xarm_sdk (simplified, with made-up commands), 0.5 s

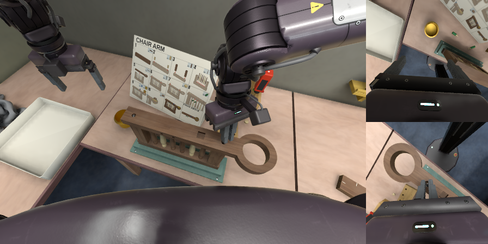R 300 -131 300, -27 -11 -96, -37 93 0, 8. L 474 294 335, 0 0 -100, 0 -100 0, 110. Base. Camera 123 -2 684, 51 -2 -86, -4 -100 0
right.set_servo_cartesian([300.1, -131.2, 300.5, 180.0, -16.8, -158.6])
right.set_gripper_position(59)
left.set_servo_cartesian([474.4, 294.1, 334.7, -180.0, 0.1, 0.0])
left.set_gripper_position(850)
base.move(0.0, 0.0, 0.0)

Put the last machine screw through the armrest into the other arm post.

right.set_servo_cartesian([301.5, -131.7, 298.6, 180.0, -16.8, -158.6])
right.set_gripper_position(37)
left.set_servo_cartesian([474.9, 294.0, 334.4, -179.9, 0.2, 0.0])
base.move(0.1, 0.1, 0.0)
